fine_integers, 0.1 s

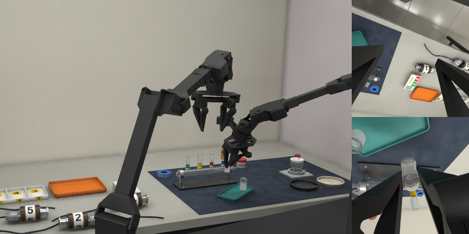R 446 -119 113, 44 16 -88, -33 94 1, 18. L 290 63 290, 7 9 -99, -2 100 9, 66. Camera -944 913 625, 84 -50 -20, -50 -86 2
44588,-11904,11291,-4489,26185,1193,1794,28990,6255,29035,-213,30721,1348,6600

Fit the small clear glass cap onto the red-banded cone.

47043,-12265,14531,-4140,26195,1217,794,28995,6254,29063,-218,30727,1366,6600
